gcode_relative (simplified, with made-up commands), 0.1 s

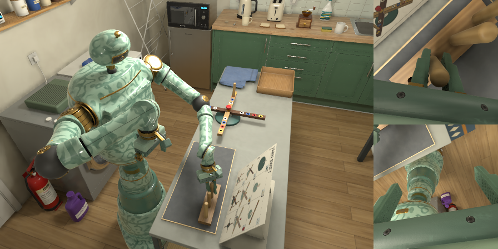R 370 -225 442, 0 0 -100, 0 -100 0, 110. L 506 -12 78, 31 -26 -91, -66 -75 -1, 17. Base. Camera 809 -682 1127, -41 64 -65, 86 52 -3

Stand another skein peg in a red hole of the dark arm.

T2 G91 G1 X0.4 Y-0.3 Z1.8 A0.0 B0.0 C0.0 S0.0
